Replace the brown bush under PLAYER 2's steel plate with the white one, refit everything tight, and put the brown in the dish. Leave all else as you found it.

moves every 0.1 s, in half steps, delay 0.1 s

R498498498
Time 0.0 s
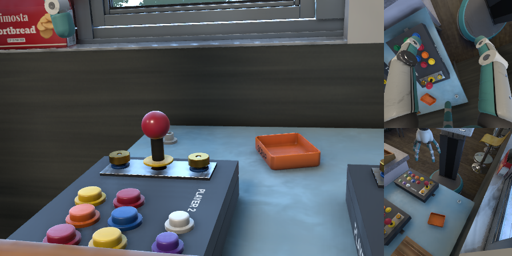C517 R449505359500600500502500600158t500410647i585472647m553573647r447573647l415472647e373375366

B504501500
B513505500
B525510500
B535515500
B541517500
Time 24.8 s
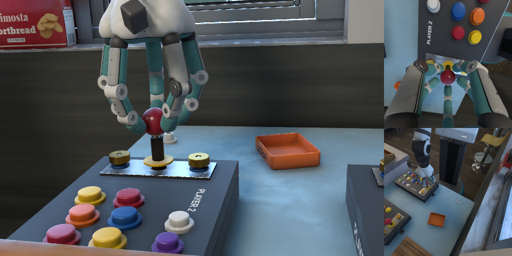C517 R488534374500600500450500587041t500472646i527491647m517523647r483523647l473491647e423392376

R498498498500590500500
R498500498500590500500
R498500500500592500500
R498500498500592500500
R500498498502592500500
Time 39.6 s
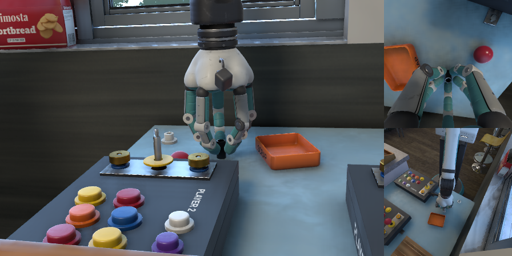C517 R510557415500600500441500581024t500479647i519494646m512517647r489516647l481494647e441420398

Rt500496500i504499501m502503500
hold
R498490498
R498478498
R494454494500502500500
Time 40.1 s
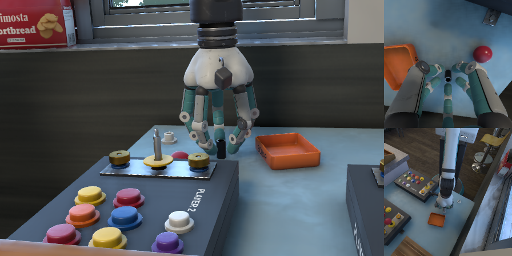C517 R510556415500600500441500581035t500474647i525492647m515521647r485521647l476492647e441420398

R487428487500504500500
R471416468502506500500
R454420447502508500500
R438436429500510500500
R427454419498510500500
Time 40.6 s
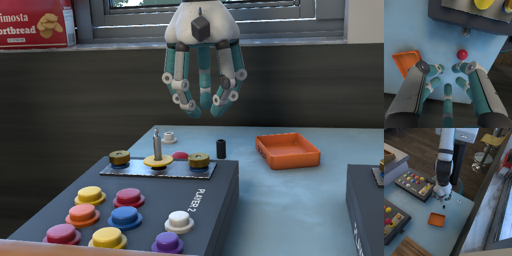C517 R504539409501600501445500583035t500474647i525492647m515521647r485521647l476492647e433404393

R423470416500510502500
R423482414500510502500
R423492414500510502500
R425502418498510500500
R441514434498508500500
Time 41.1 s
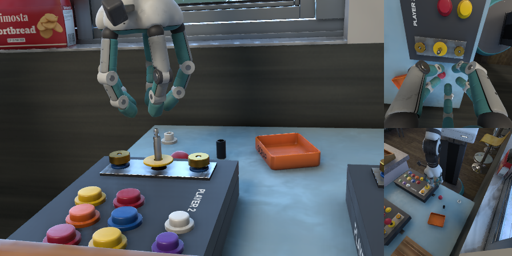C517 R482532384500600501454500589035t500474647i525492647m515521647r485521647l476492647e421389382

R463532459
R482544481500502500500
R493548492500502500500
R498540498
R498530500
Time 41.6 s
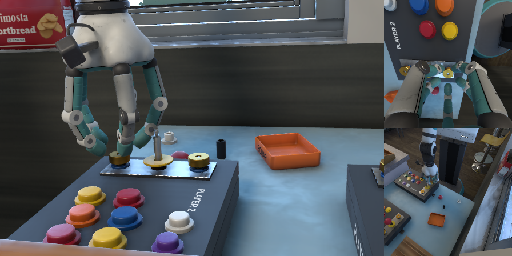C517 R476542377500600500457500590035t500474647i525492647m515521647r485521647l476492647e423391377

R498518500
hold
hold
R498498498
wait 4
Rt500504500i496501500m498497500r502497500l504501500
Rt500508500i492502500m496494500r504494500l505502500
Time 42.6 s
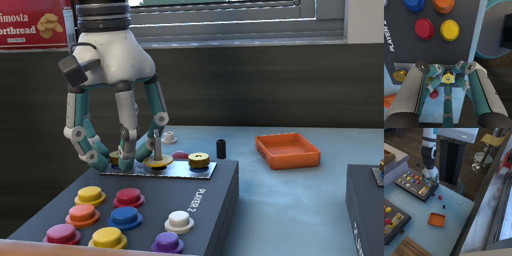C517 R476546377500600500457500590035t500474647i525492647m515521647r485521647l476492647e426394377

Rt500506500i494502500m494492500r506492500l506502500
Rt500506500i494502500m497496500r503496500l506502500
Rt500501499i494502499m497496499r501499499l506502499
Rt500509495i488504493m493490493r507490493l511503493
Rt500517490i478507485m487481485r514480485l521507485
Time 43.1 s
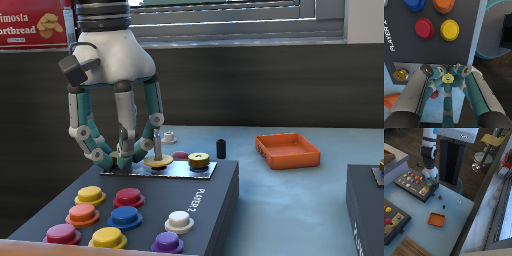C517 R476546377501600500457500590022t500481648i518494648m511515647r488516648l482494648e426394377

Rt500522486i471510478m482475478r519474478l529509478
R500496498500492500500t500519489i475509483m485479483r516477482l525508483
R500496498500480500500t500515492i481507488m489483488r512482487l520506488
R500496498500462500500t500516491i480507486m489482487r512480486l521507486
R500496498500440500500t500518489i477507484m487479484r515478483l524509484
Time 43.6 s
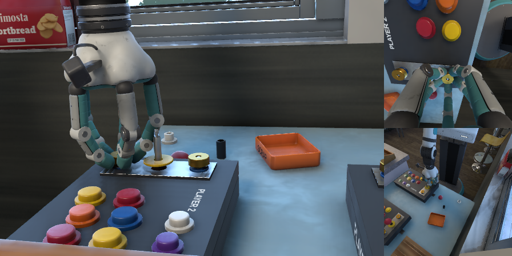C517 R475546377500600500451500587019t500482646i516495646m509514646r490514646l483494646e426394377

R500496498500438500500t500520487i474507481m487476481r518477480l526511481
R500496500500450500500t500521487i472505481m488473480r520478480l526514480
R498496498500470500500i472503481m490472481r521479480l524517481
Ri471502481m491472481l523518481
R498496498
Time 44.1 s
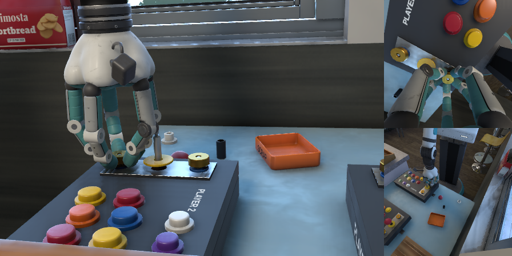C517 R476546377500600500419500559018t500483646i517499646m506516645r487512646l485491646e426394377

R498496498500498500500i471502480m491471480r521479480l523517480
hold
R498496498
R496496498500504500500t500511494i484502491m493485491r510488491l513508492
R496496498502512500500t500501500i500502500m498501500r498498500l500498500
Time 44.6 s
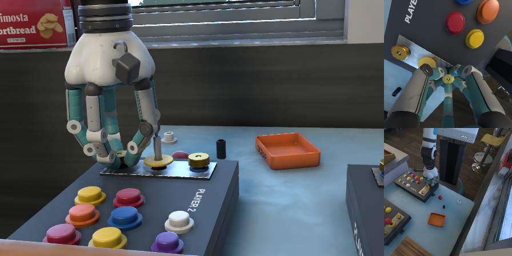C517 R476546377500600500417500556019t500482646i517494646m510514646r491515646l484495645e426394377

R494496498502516500500t500499500i501503500m497502500r497499500l500497500
R494496498500518500500i501503500m497502500r497498500l501497500
R494496500500520500500t500500499i501503499m498502499r498499499l501498499
R492496503500526500500t500500499m499502499
R486496503500532500500t500497499i505501499m502505500r496503499l497498499
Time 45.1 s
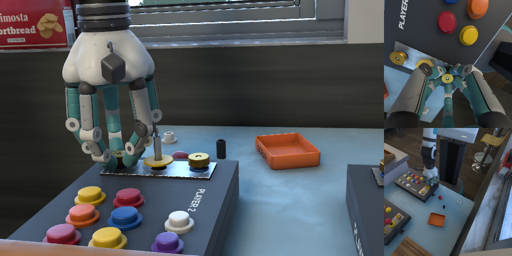C517 R475546377500600500426500567023t500479647i519494647m509516646r489516646l481493647e426394377

R478496506500534500500t500492499i510498499m507507501r495507500l492497499
R471496508500530500500t500488499i512495500m509509501r494510501l488497499
R467498509500520500500t500486499i511495501m509509501r493511501l486497499
R481498512500512500500t500488498i508496501m507507500r495508501l487498499
R509498517t500497500l491499499
